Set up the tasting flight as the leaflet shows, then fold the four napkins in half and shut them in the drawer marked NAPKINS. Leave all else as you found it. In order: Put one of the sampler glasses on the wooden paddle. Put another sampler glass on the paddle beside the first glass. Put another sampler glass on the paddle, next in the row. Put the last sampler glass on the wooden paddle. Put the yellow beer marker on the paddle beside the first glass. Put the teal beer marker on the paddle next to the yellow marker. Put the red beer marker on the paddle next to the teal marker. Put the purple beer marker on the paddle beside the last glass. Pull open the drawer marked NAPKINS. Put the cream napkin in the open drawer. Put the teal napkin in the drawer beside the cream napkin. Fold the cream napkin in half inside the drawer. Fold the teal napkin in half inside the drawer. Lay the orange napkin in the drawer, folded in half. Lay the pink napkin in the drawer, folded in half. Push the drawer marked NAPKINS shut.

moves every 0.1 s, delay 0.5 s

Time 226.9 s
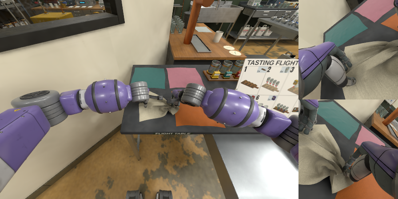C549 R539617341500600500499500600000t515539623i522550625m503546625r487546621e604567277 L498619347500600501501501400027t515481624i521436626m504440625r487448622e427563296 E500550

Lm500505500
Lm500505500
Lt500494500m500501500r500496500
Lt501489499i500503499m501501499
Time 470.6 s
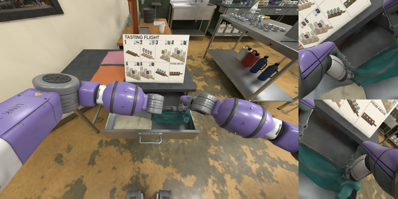C549 R551625338500600500499500600000t515534625i521548625m504548626r487547622e611568267 L512625338500600500501500400000t515466625i522452625m503452626r487453622e440554304 E500550

hold
hold
hold
hold
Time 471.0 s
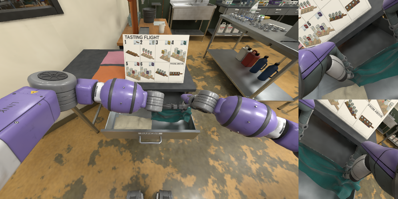C549 R551622338500600500500500600000t515534625i521548625m504548626r487547622e612567267 L512622338500600500500500400000t515466625i522452625m503452626r487453622e439552304 E500550

hold
hold
hold
hold
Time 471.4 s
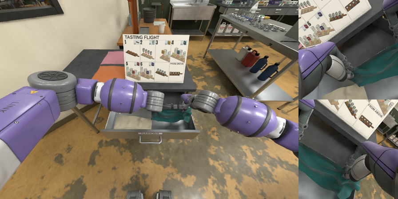C549 R551622338500600500500500600000t515534625i521548625m504548626r487547622e612567267 L512622338500600500500500400000t515466625i522452625m503452626r487453622e439552304 E500550

hold
R500500499 L500500499
R500500496 L500500496
R499501491 L499501491
R499501485 L499502485
R499502481 L498502481e498501499
R499503480 L499503480e498501500
R499504482 L499504482e499502499
R499508487 L499508487
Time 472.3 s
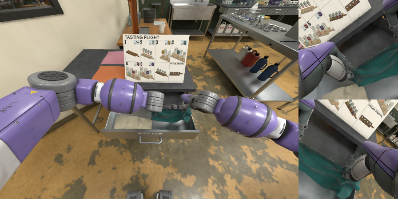C549 R551622337500600500500500600000t515534625i521548625m504548626r487547622e612567266 L512622337500600500500500400000t515466625i522452625m503452626r487453622e439553304 E500550

R499510492 L499510493
R499514495 L500514496
R500513498 L500514497
R500514500 L500513499
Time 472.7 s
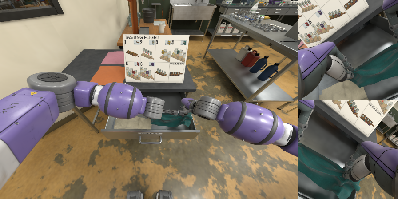C549 R551623329500600500500500600000t515534625i521548625m504548626r487547622e614567263 L511623330500600500500500400000t515466625i522452625m503452626r487453622e438554304 E500550

R500513502 L500512502
R500512506 L500512506
R501511509e497502506 L500511509
R500508512 L500508512
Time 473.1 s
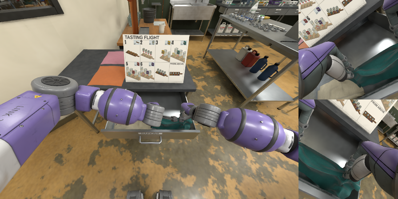C549 R550627326500600500500500600000t515534625i521548625m504548626r487547622e614568261 L511627327500600500500500400000t515466625i522452625m503452626r487453622e439556303 E500550

R500505514 L500505514e503498501
R500502515 L500502516e503495502
R500501517 L500502517
R500502518 L500502517
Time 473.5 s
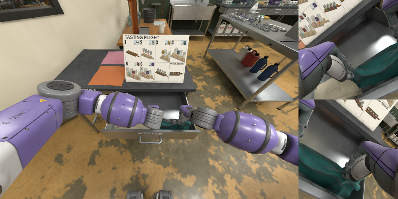C549 R550633327500600500500500600000t515534625i521548625m504548626r487547621e613571261 L511633327500600500500500400000t515466625i522452625m503452626r487453622e439559302 E500550

R500501518 L500500518
R500501517 L500501517
R500501517 L500502517
R501504516499500500500 L500504516499500500500
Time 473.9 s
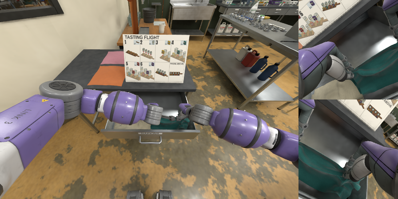C549 R550635334500600500500500600000t515534625i521548625m504548626r487547621e610572265 L511635334500600500500500400000t515466625i522452625m503452626r487453622e441559302 E500550

R500506515 L500506515498500500500
R500507514498500500500 L500507514498500500500e507499501
R500508513 L500508513498500500500e507500501
R501508513498500500500 L500508513e507501501
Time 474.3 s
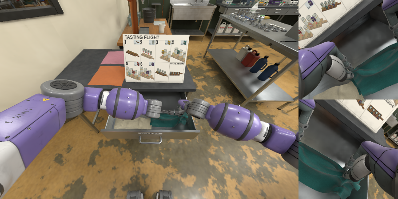C549 R550636340500600500500500600000t515534625i521548625m504548626r487547622e608572268 L511636340500600500500500400000t515466625i522452625m503452626r487453622e442559303 E500550

R500509513498500500500 L500509513498500500500
R500507513498500500500 L500507513
R500508511 L500508512498500500500
R500507510498500500500 L500508510498500499500
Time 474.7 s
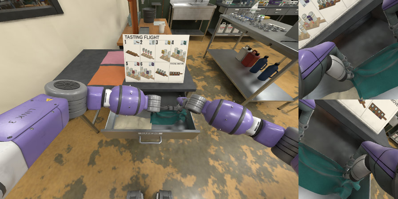C549 R550638347500600497500503600000t515534625i521548625m504548626r487547622e604574273 L511638347500600497500497400000t515466625i522452625m503452626r487453622e445559303 E500550

R500508510498500500500 L500508509498500499500
R500508510498500500500 L500508509498500500500
R500508508498500500500 L500508509498500500500
R501507508498500500500 L500507508498500500500
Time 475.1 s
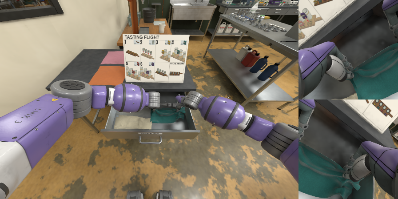C549 R551642352500600494500506600000t515534625i521548625m504548626r487547621e600574276 L511642353500600495500495400000t515466625i522452625m503452626r487453622e448560303 E500550

R500508508 L500507508
R500507507499500500500 L500507506499500500500
R500506505499500500500 L500507505498500500500
R501504504499500500500 L500505504
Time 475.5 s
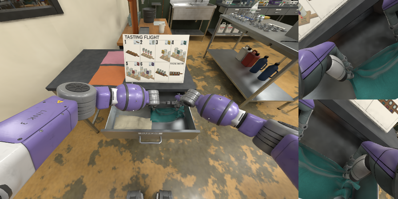C549 R550645356500600492500508600000t515534625i521548625m504548626r487547621e597575278 L511645356500600492500492400000t515466625i522452625m503452626r487453622e451562303 E500550

R500504503499500500500 L500503503
hold
hold
L500500500
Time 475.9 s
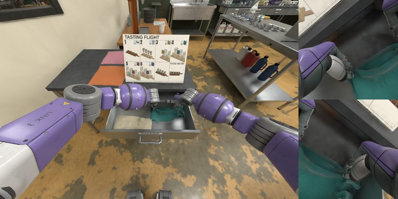C549 R550648359500599489500511599000t515534625i521548625m504548626r487547621e593576281 L511648359500599489500489401000t515466625i522452625m503452626r487453622e455564302 E500550

hold
Lt501486496i499507497
Rt501505498i500502500m500504500r499508501 Lt500493497i499498500m501496500r499493501
Rt501492500i500516503m500515501r499516501 L500500501t500507499i500482502m500485500r499481501
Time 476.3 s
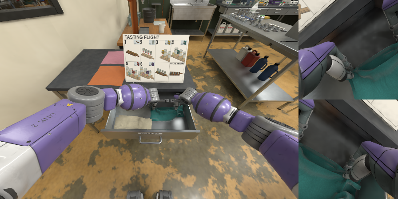C549 R550649360500599488500512599000t515534625i521548625m504548626r487547621e592576282 L511649360500599488500488401000t515466625i522452625m503452626r487453622e456564302 E500550

R500500500501500500500t500483500i500524501m500524500r500524501 L500500501501500500500t500516499i500474502m500475500r498472500
R500500501t500481500i500526500r500524500 Lt500519500i500473500m500480500r501479500
R500499501501500500500t500488500i500516499m500513499r501515499 L500500500t500513500m501486499r502490499
Ri500508499m500508499r501508499 L500500501501500500500m501493500r502494499
R500500501501500500500t500499500 Li500498499
L500500501501500500500
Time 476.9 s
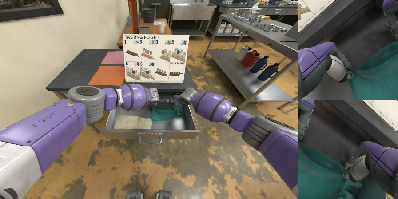C549 R550649360500599488500512599010t515532624i521556626m504557626r487558622e592576282 L511649360500599488500488401008t515467624i521445627m504443626r486441623e456564302 E500550

R500500501501500500500 Lm500499500
L500500500501500500500
R500499500501500500500 L500499500
L500499500501500500500
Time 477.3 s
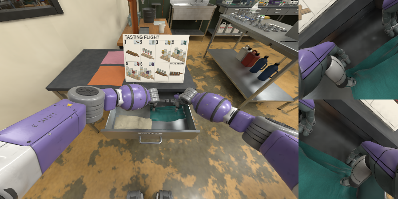C549 R551649361500599490500510599046t515516625i521577625m504576625r488577622e592576282 L511649361500599490500490401045t515484624i521423626m504424626r488423621e456564302 E500550

R500497499501500500500 L500496500
R500494498502500500500 L500494498502500500500
R500493498e506495499 L500493498
R500493497501500500500 L500494497501500500500
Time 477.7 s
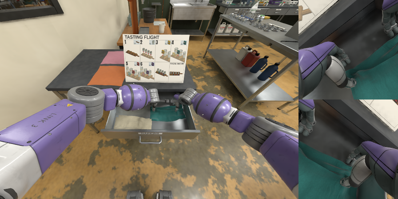C549 R551649361500600491500509600046t515516624i521577625m504577625r488578622e592576281 L511649361500600491500491400046t515484624i521423625m504423626r488422621e456564302 E500550

R500493497502500500500 L500493497501500500500e496493503
R500493496 L500492496502500500500
R500491493502500500500 L500491493502500500500
R500489490502500500500 L500490490502500500500
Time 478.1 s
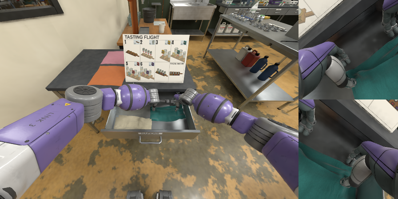C549 R550647360500600493500507600046t515516624i521577625m504577625r488578622e593576281 L511647360500600493500493400046t515484624i521423625m504423626r488422621e454564302 E500550

R500489488502500500500 L500488488502500500500
R501488488502500500500 L500488487502500500500
R500489487502500500500 L500489487502500500500
R500490488502500500500 L500489489502500500500
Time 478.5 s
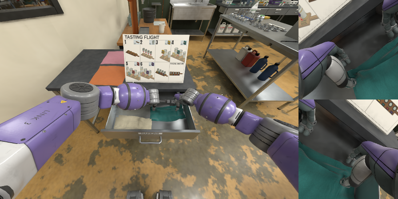C549 R551644359500600495500505600046t515516624i521577625m504577625r488578622e595575280 L511644359500600495500495400046t515484624i521423625m504423626r488422621e452561303 E500550

R500493493 L500493493
R500497498
hold
hold
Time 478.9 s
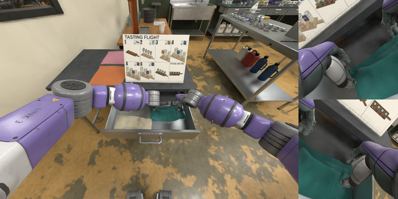C549 R551639354500600499500501600046t515516624i521577625m504577625r488578622e600574276 L511640354500600498500498400046t515484624i521423625m504423626r488422621e448560303 E500550

R499494499t500498500i500502500m500502500r500502500 L499492499t500503500i500497500m500497500r500497500
R499487497t500492500i500508500m500508500r500508500 L497484497t500508500i500492500m500491500r500492500e493488503
R500477496t500489500i500511500m500511500r500511500 L494473496t500511500i500489500m500489499r500489500e488482504
R500473496i500509500 L492469495m500492500e485480503
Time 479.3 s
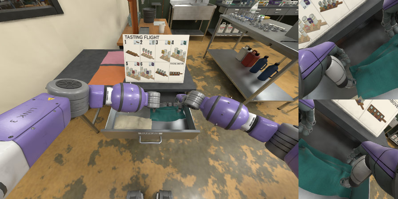C549 R551637352500600500500500600046t515516624i521577625m504577625r488578622e603573274 L511637352500600500500500400046t515484624i521423625m504423626r488422621e445559303 E500550

R499470495 L489466494e482480502
R499469495 L484467494500500501500e479480500
R499469494500500500500 L479469494e475480498
R499469494 L477471495501500500500e474481495
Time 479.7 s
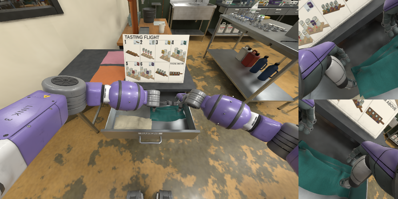C549 R550634351500600500500500600055t515512625i521582625m504582625r488583622e603572274 L510633351500600500500500400056t515489624i521418625m504417626r488417621e444556304 E500550

R499469494501500500500 L475472495e472482493
R498469495 L475472495e473482492
R499470494 L475473495e474482491
R499471494 L476473496
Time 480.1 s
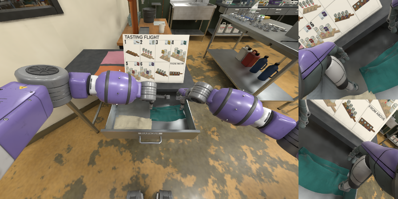C549 R550619349500600500500500600068t515505625i521588625m504588625r488589622e607567274 L504617348500600500500500400069t515495624i521411625m504411626r488411621e434546304 E500550

R499476496 L480478496500500500500
R499483497 L485485497
R500490498500500500500 L492492499
L498497500
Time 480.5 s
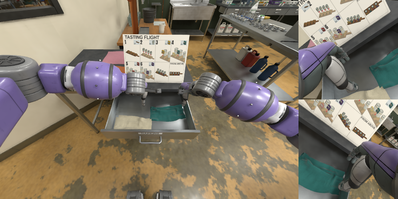C549 R550606346500600501500499600068t515505625i521588625m504588625r488589622e610562274 L493606346500600501500501400069t515495624i521411625m504411626r488411621e422539301 E500550

R500500500
hold
hold
B500501500
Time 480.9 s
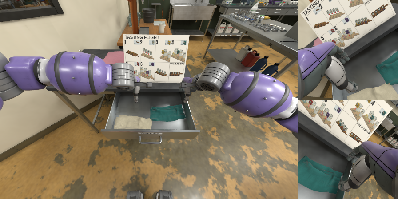C549 R549599345500600502500498600068t515505625i521588625m504588625r488589622e611559275 L487599345501600502500502400069t515495624i521411625m504411626r488411621e416535298 E500550

B500503500
B501506500
B501510500
B502513500
B502515500
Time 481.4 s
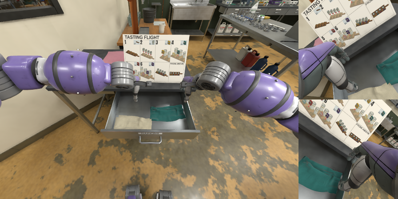C549 R549599345500600502500498600068t515505625i521588625m504588625r488589622e611559275 L487598345500600501500501400069t515495624i521411625m504411626r488411621e415535298 E500550

B502517500
B502520500
B503522500
B504525499
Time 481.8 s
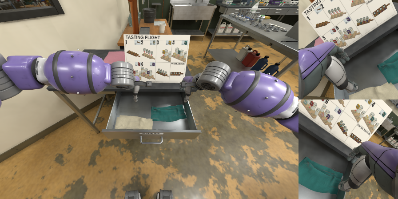C549 R549599345499600502500498600068t515505625i521588625m504588625r488589622e610559275 L487599345500600501500501400069t515495624i521411625m504411626r488411621e414535298 E500550

B504527499
B504529500
B504531500
B504533500
